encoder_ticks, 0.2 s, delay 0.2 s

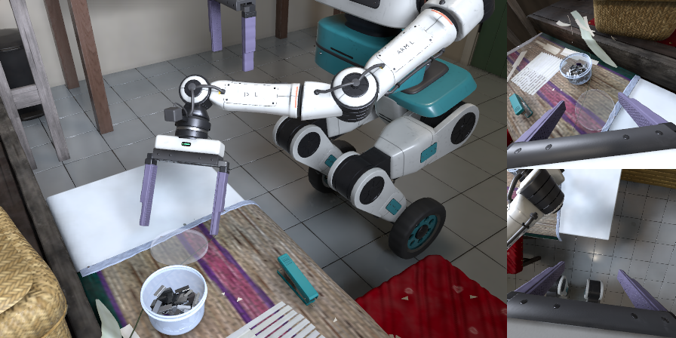R joints 100 26 -81 103 -78 101 -101, 409 -75 267, 0 0 -100, 0 -100 0, 128. L joints 61 2 -63 51 9 -89 88, 679 170 69, 47 49 -74, 71 -70 -2, 128. Torso joints 10. Camera 908 782 662, -44 -68 -59, -84 55 0
3185,2344,1122,3219,1158,3192,896,128,2745,2070,1332,2631,2155,1033,3046,128,10

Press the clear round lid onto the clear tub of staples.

3185,2344,1122,3219,1158,3192,895,128,2737,2012,1320,2512,2118,1086,3102,128,10
